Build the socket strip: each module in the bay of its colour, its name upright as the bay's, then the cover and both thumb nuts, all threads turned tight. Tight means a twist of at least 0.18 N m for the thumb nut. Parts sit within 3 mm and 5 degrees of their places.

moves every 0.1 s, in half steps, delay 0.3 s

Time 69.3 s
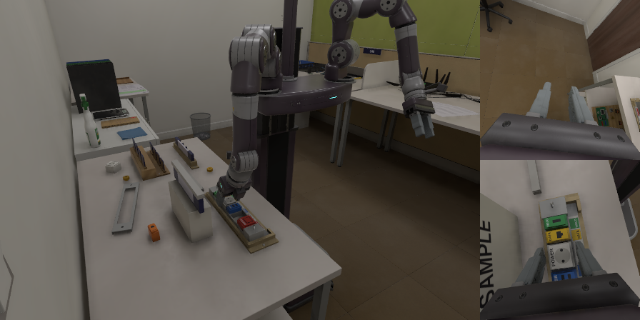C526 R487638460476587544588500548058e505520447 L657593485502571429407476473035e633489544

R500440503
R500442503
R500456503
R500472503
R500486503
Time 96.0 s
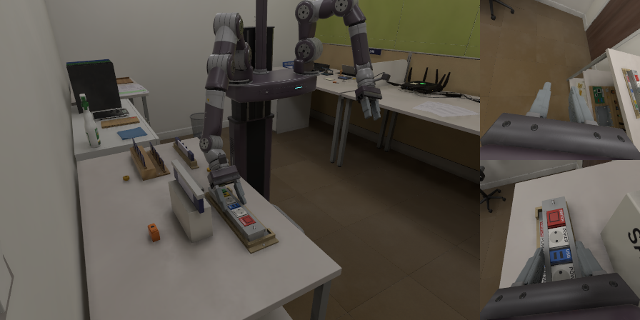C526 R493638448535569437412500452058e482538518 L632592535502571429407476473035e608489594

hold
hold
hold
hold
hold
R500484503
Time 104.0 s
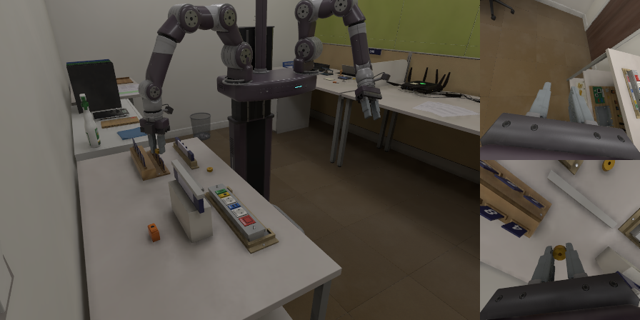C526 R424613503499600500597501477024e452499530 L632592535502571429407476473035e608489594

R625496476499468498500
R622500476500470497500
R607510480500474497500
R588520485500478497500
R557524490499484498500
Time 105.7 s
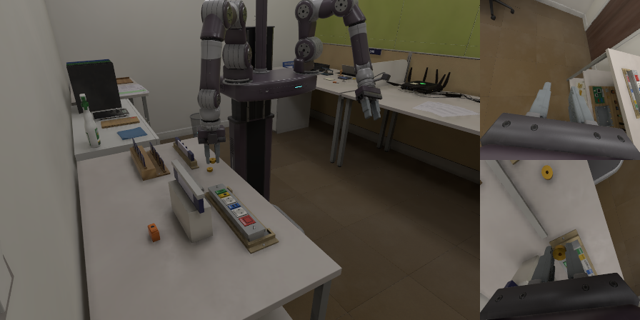C526 R472619493500600500598500520024e481496518 L632592535502571429407476473035e608489594

B501502493
B502506482
B503511468
B504515456
B505518445
B506521437
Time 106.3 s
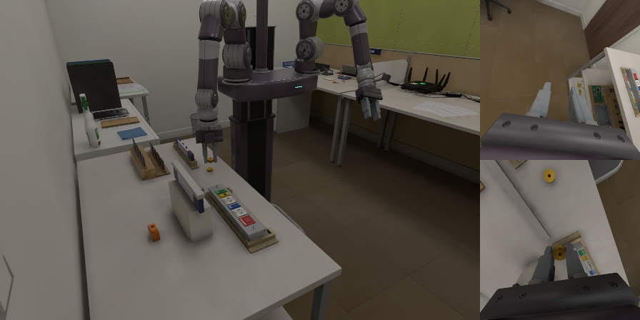C526 R470619495500600500599500516024e480496520 L630592531500571429406476476035e609489592

B507523430
B508525426
B508525424
R501498502 B508525425
B507524429
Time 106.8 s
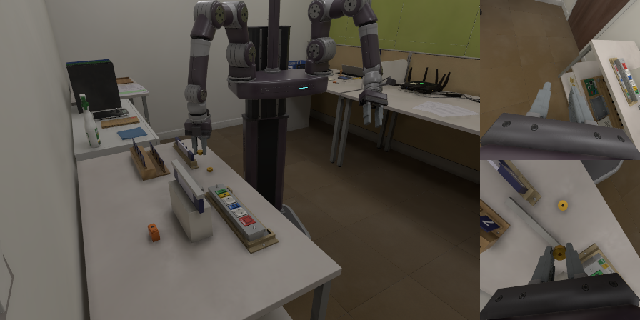C526 R458619514500600500600500493024e473496534 L623592512483571431403476498035e614489577

B506522435
B506519442
B505515452
B503512464
B502508477
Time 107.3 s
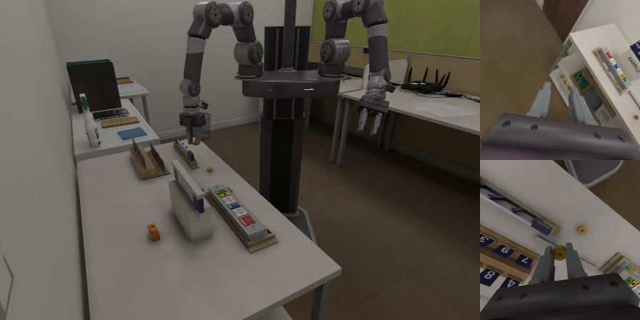C526 R450618538500600500595500467024e470496554 L608592493466571438406475524035e617489558

B501504489
B502501493
B504502487
B507503477
B511505467
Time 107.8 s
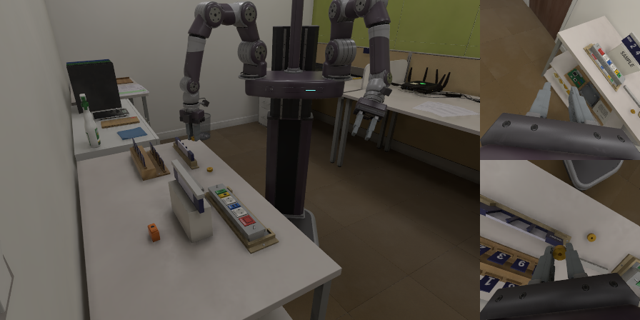C526 R448618547499600500591500458024e470496563 L602593487460571442409475533035e617489548

B515507457
B517508448
B519509441
B522509435
B524510429
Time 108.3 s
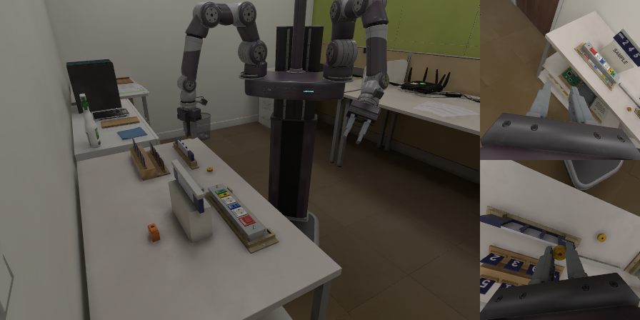C526 R444619555500600500585500448024e467496567 L589592477453571447413476544035e612489538

B525511424
B526511421
B527511420
B527511420
B527511420
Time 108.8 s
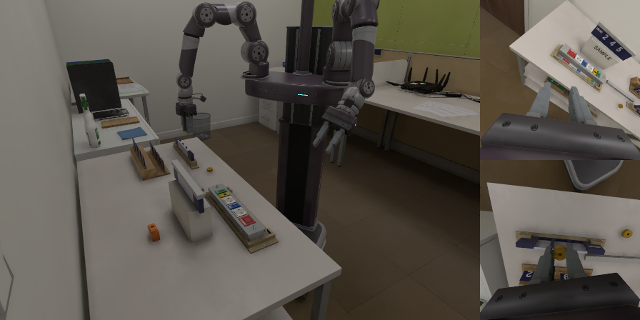C526 R438619574500600500569500427024e464496579 L558592461441571461428476565035e597489515

B526511422
B524511426
B522510432
B521509438
B519508445
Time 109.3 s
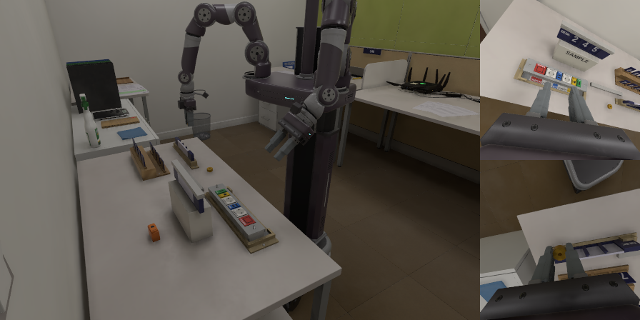C526 R437619596500600500544500410024e464496593 L519593453432571480450476583035e572489493

B516507453
B512505462
B509504472
B506503482
B502501492
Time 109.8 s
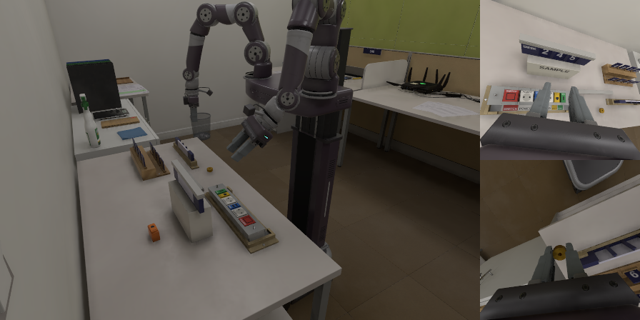C526 R440619611500600500525500403024e466496604 L490593454430571495468476592035e550489482

hold
hold
hold
hold
R500498497
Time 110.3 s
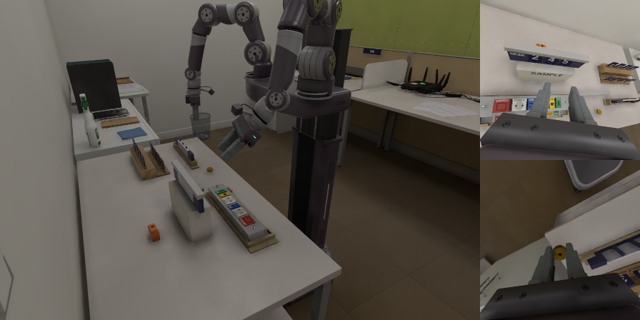C526 R442619615500600500520500402024e468496607 L485592456429571498473476593035e543489480

R500498497
hold
hold
hold
L499500506497506500500
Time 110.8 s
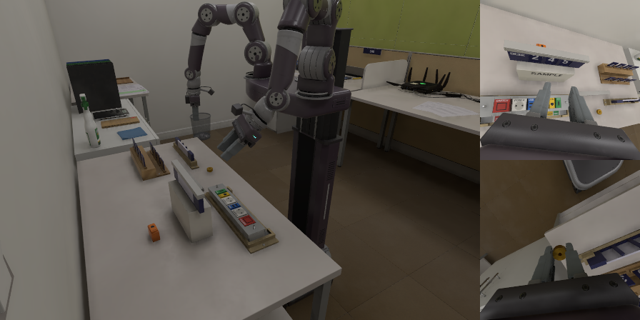C526 R442619614500600500520500402024e467496606 L485592456429571498472476593035e543489480

L490508523491524495500
L480518545481548492500
L472526564471574490500
L470536583461600490500e449516497
L472548599452622492500e434520501
L478556610446642497500e424528510
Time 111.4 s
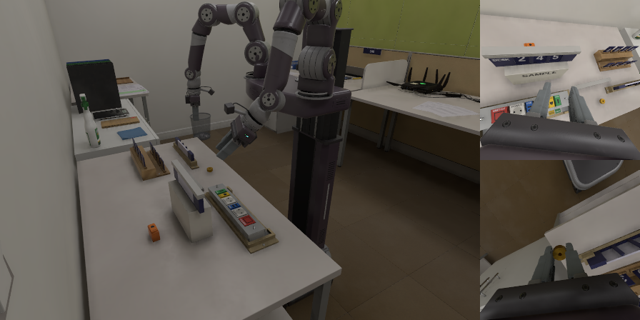C526 R442619614500600500520500402024e467496606 L481595462433574508496486599035e541490480

L485564609443660502500e416534524
L492570604442674508500e412540537
L495572596447682514500e412546550
L493574587452686520500e416550562
L487572580458686521500e423550577
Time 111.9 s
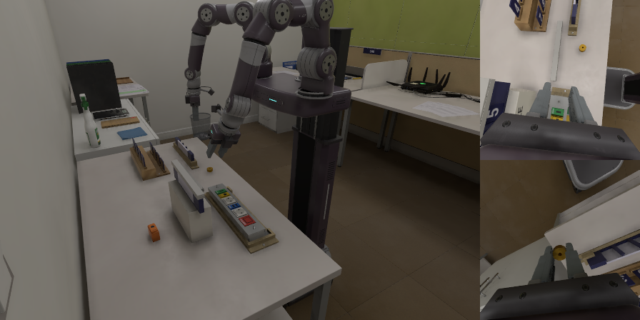C526 R442619614500600500520500402024e467496606 L475610490467588535593523529035e523496482

L482568573464680522500e434554584
L477564570471668521500
L476558568477654519500
L477548564483634517500
L481538556486610514500
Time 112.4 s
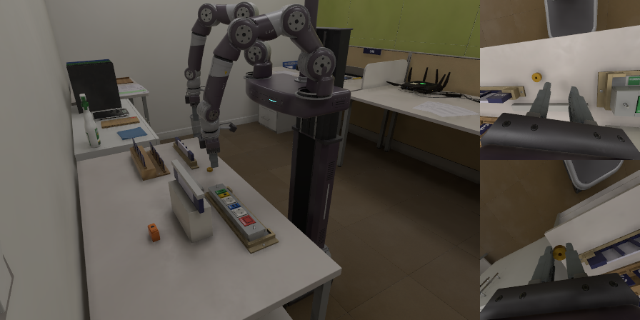C526 R442619615500600500520500402024e468496606 L472630512503598518505518402035e502510501

L485528545489584512500
L491518530492556506500
R502498499 L497508515497526503500
hold
L502498499501500502500
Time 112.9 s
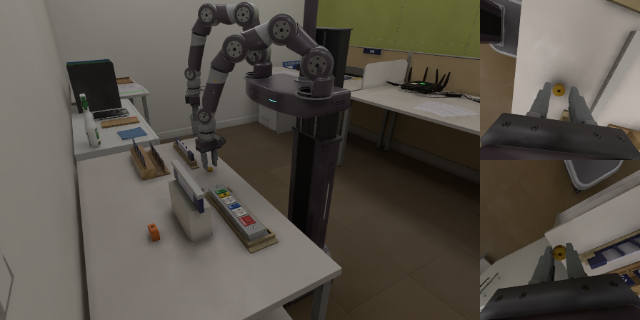C526 R442619615500600500520500402024e468496606 L466642527501600501415501448035e497522520

L503498497
hold
L504502499500500500515
L503510497
L502516499500498500500
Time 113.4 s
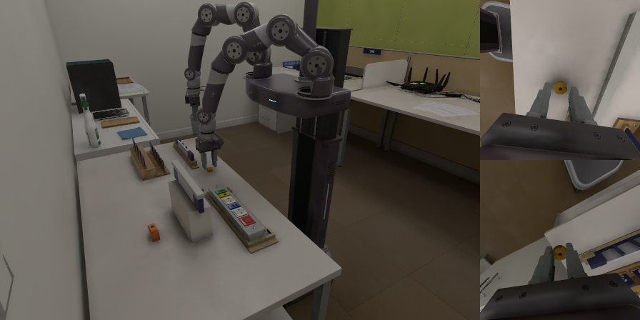C526 R442619615500600500520500402024e468496606 L466642528500600500411500454035e497523522

L502518499
L502514499
L502506499
hold
hold
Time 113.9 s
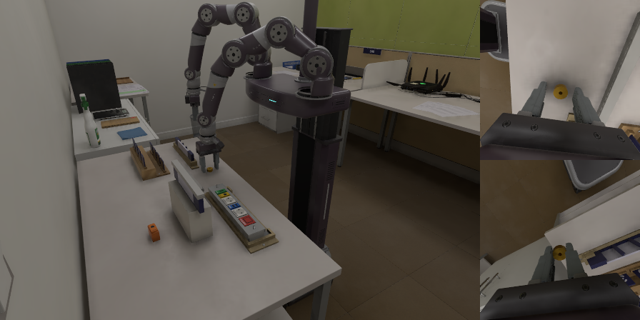C526 R441619615500600500520500402024e468496606 L466646528501600500412500453050e497526522

L503498500501500502460
L503498500500500500460
L503498497500500500464
hold
hold
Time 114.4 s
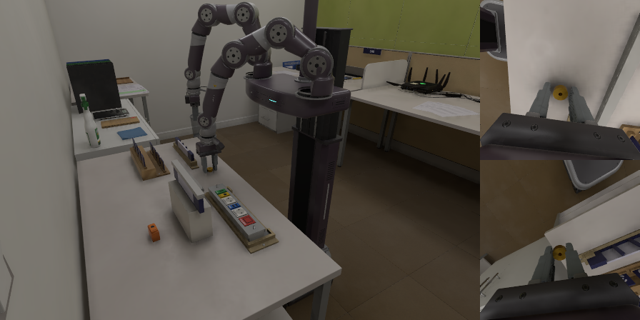C526 R442619615500600500520500402024e468496606 L466647528500600500412500453024e497527521

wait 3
L501498502
hold
L503498500
hold
hold
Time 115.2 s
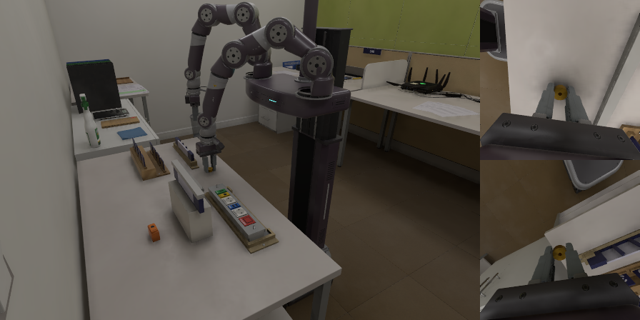C526 R442619615500600500520500402024e468496606 L466647528500600500412500453024e497527521

R507498487500490500500 L502484499
R512498470500476500500 L503468497500496500500
R517496445500456500500 L509448482500478500500
R523496420500438500500 L517438463500456500500
R530496397500420500500 L526450440500428500500
R534498383500410500500 L534470424500404500500
R536498376500406500500 L534480418500394500500
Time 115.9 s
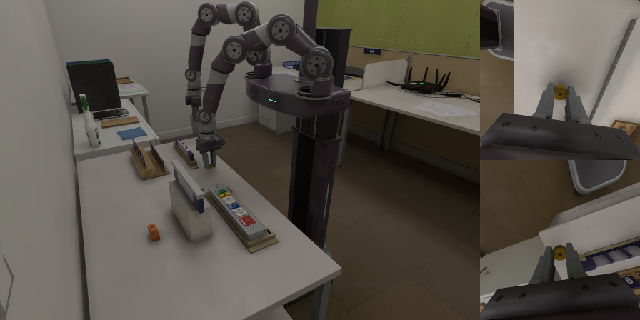C526 R443619608500600500537500407024e468495602 L466641527500600500415500447024e498521520

R536498376499404498500 L537484419500394497500
R537498377497404500500 L537484419500394497500
R537498377497404500500 L536484417500392500500
R539496379499404498500 L536484417498392501500
R539496376499404498500 L536486417499392498500
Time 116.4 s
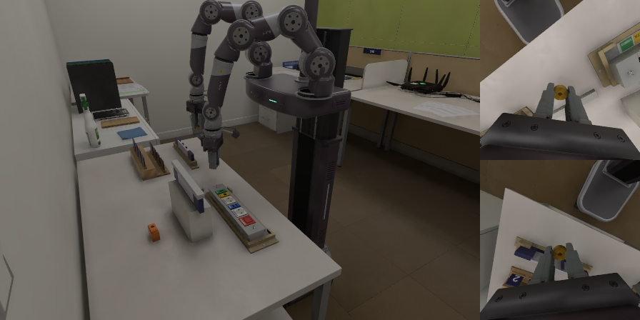C526 R451618579500600501593501464024e470494581 L474632508500600500482500402024e501511508

R536496376497404500500 L536486417499394498500
R537498377497404500500 L534484418500394500500
R539498379499404498500 L537484419500392500500
R539498379499404498500 L536484417499392498500
R536496379497404500500 L534484418499394498500
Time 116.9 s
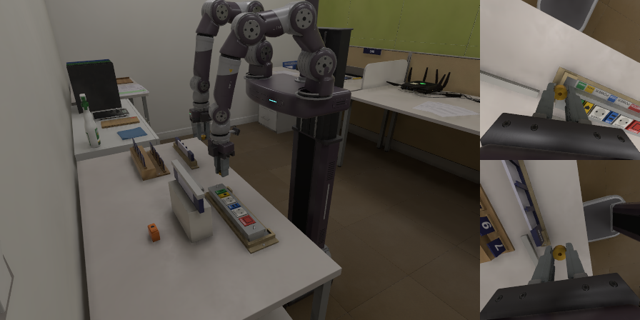C526 R459618546500600501587500550024e478495560 L482628486500600500573500432024e507506492

R536496379497404500500 L536486420499394498500
R536496379499404498500 L537484419497392500500
R537496380499404498500 L536484417497392500500
R536498382497404500500 L534484418500392500500
R534502386497408500500 L534484418500394500500
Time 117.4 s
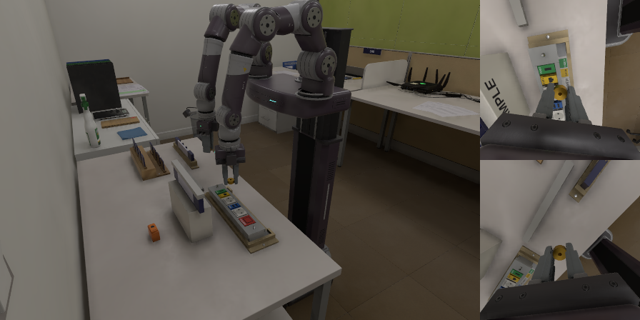C526 R467618514500600501515499599024e487499542 L491624464500600501597499524024e514503478

R529520402497422500500 L536484420499394498500
R522536426497440500500 L536484420499392498500
R513538459497466500500 L533482420499392498500
R504530486497488500500 L533486422497396500500
R500516500 L530506432497408500500
